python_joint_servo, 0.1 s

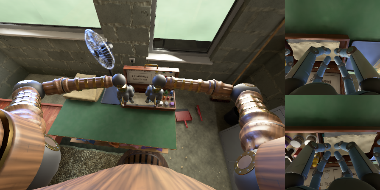R joints 39 66 -108 115 52 -79 37, 562 -41 928, 15 9 -98, 69 71 17, 23, tips 0 -21 179, 21 0 179, 0 21 178, -21 0 179. L joints 54 69 -113 121 53 -76 29, 552 148 927, 15 -8 -99, -69 71 -16, 23, tips 0 21 179, 22 0 179, 0 -22 179, -21 0 179. Torso joints 477. Camera 104 4 1707, 53 4 -85, 7 -100 0
right.servo_j([0.682, 1.151, -1.884, 2.014, 0.913, -1.382, 0.644])
right.gripper.move(0.023)
right.move_thumb(0.000, -0.021, 0.179)
right.move_index(0.021, 0.000, 0.179)
right.move_middle(0.000, 0.021, 0.178)
right.move_ring(-0.021, 0.000, 0.179)
left.servo_j([0.940, 1.202, -1.967, 2.110, 0.920, -1.326, 0.508])
left.gripper.move(0.023)
left.move_thumb(0.000, 0.021, 0.179)
left.move_index(0.022, 0.000, 0.179)
left.move_middle(0.000, -0.022, 0.179)
left.move_ring(-0.021, 0.000, 0.179)
torso.move(0.477)

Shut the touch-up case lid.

right.servo_j([0.680, 1.162, -1.861, 2.024, 0.951, -1.402, 0.640])
right.move_thumb(0.000, -0.022, 0.179)
right.move_index(0.022, 0.000, 0.179)
right.move_ring(-0.022, 0.000, 0.179)
left.servo_j([0.939, 1.215, -1.944, 2.122, 0.958, -1.346, 0.505])
left.move_index(0.022, 0.000, 0.178)
left.move_middle(0.000, -0.022, 0.178)
